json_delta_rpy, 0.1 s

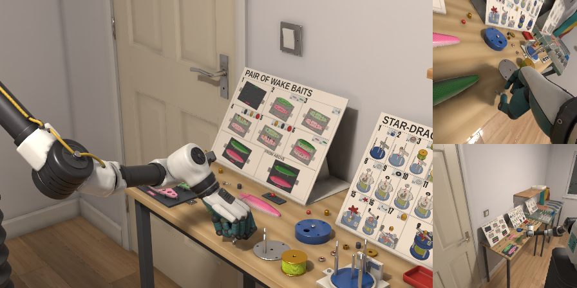R 322 -659 15, 0 0 -100, 12 -99 0, 5, tips 18 33 107, 18 62 108, 7 44 74, -10 40 66, -21 39 60. Base. Camera -961 -1260 837, 83 41 -38, 44 -90 -2

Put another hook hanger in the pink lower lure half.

{"arm": {"position": {"x": 0.0, "y": 0.1, "z": -2.7}, "rotation": {"roll": 0.1, "pitch": 0.0, "yaw": 0.4}}}
